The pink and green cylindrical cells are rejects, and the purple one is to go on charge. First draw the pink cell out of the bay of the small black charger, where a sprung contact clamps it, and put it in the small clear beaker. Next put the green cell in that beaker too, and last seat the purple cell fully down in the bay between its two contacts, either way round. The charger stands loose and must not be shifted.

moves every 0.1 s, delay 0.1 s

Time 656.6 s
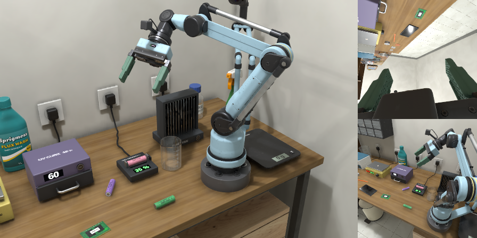C528 R471604498460564435590516460094

hold
R500501500501499501500
R500503501502498502500
R500507502504496505500
R500511503507493507500
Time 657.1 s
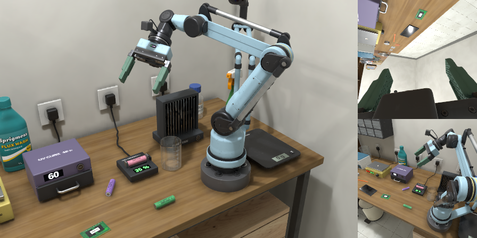C528 R471604498460565435591518462094

R500514503509490510500
R499516503510488511493
R499517504511488512500
R499518505512487512486
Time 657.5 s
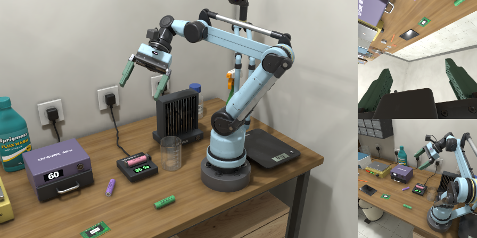C528 R471610499460567438591534478094

R500518505512487512500
R500518504512487512492
R500517504511487511500
R499518505512487511492
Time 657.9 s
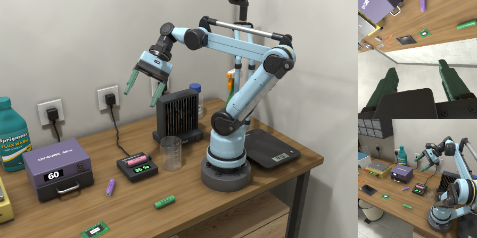C528 R470617501459571442586550501072

R499517505512487511500
R499518504512486511493
R499518504511486511500
R499518505511486510492
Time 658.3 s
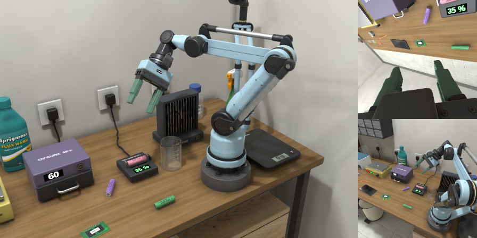C528 R470624502459573446576561525057

R500517505512486510500
R500517505512486510493
R500517504512486510500
R499518505512486510493
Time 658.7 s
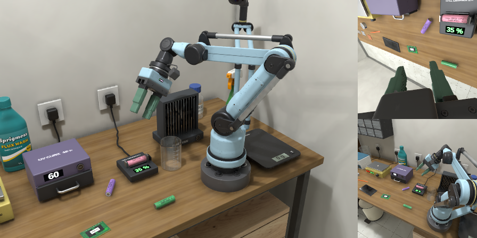C528 R470631504459576450560564548042

R499518504512486509500
R500517504512486509494
R500517504512485509500
R500518505512485509497
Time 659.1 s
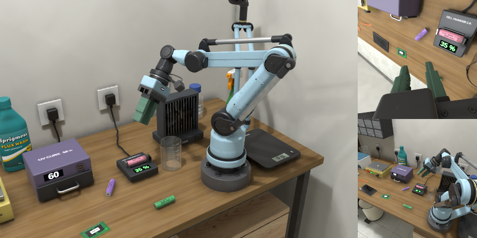C528 R470638506458579455540561568029

R499518505511485508500
R499517505512485508500
R499517505512485508500
R500517504512485508500
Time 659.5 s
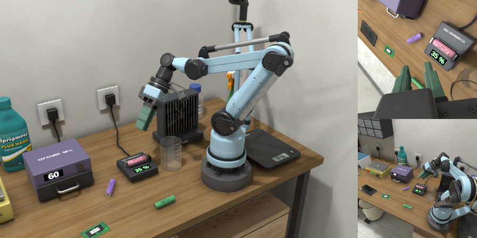C528 R470644508458581458521553582026

R500517505512485508500
R499517505512484507500
R499518505512484507500
R500518504512484507500
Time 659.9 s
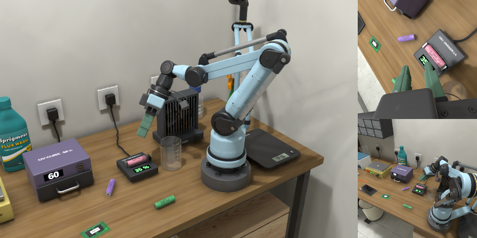C528 R469652510458583463494538592026

R500517504512485507500
R499517505512484506500
R499517505512484506500
R500517505512484506500
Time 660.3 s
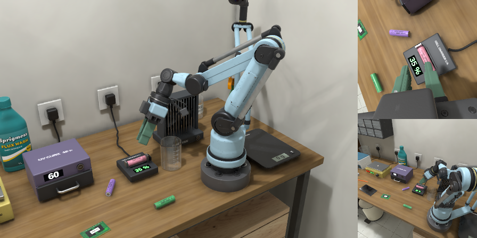C528 R469658511458585468474523594026

R500517504511485506500
R500515504511486505500
R499512503509489504500
R500508502506492502500
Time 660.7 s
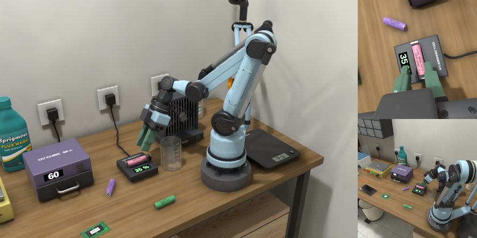C528 R469665513457586473452504588026

R500505502503496501500
R500502501
hold
hold
R499503499
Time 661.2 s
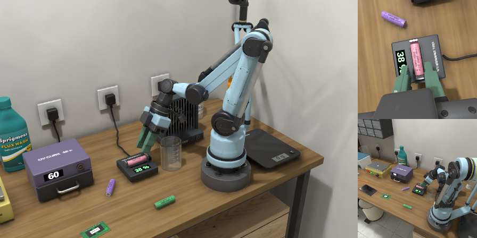C528 R469667514458587474447500585026

R499507499
R498514499
R497517498
R497516498
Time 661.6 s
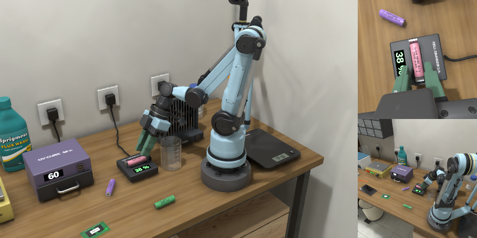C528 R468670513457587474447500585026

R498511499
R499506500
hold
R500501500
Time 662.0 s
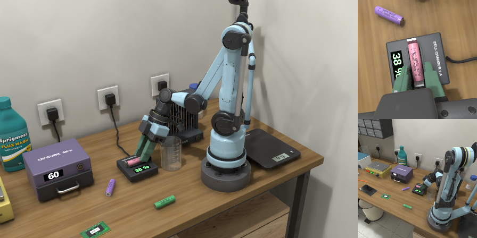C528 R468674513457587474448500585026

hold
R500500500500500500474
hold
R500501500
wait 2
R500501499
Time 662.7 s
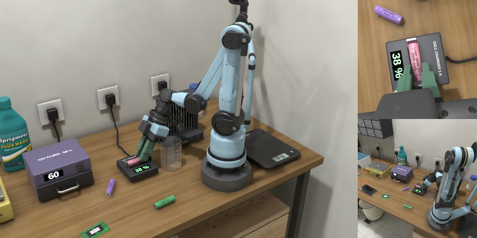C528 R468674513457587474448500585017

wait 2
R500499499
R500497499
R500492500
R500487500
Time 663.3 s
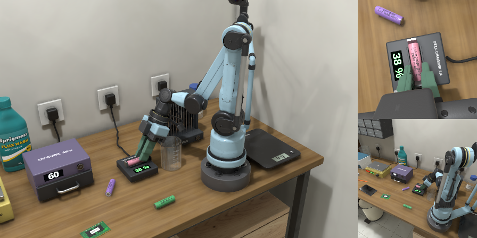C528 R468674513458587474448500585017

R500483500500500500500
R501480500501500499500
R503479501503500496500
R506479502505500492500
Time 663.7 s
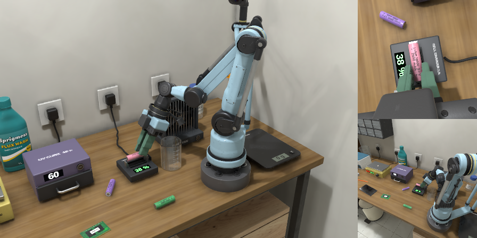C528 R468668513458587474447500585017

R511480503508500487500
R514481503510500484500
R517483504512500483500
R518484504512500482500
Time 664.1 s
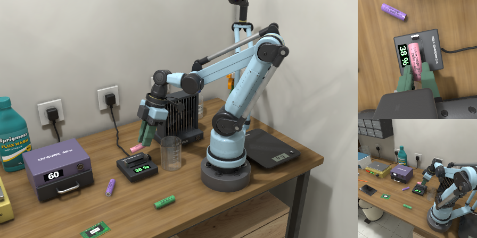C528 R472660514473595483447500585017

R519485505512500482500
R520484505511500481500
R521484505511500481500
R521485505511500482500
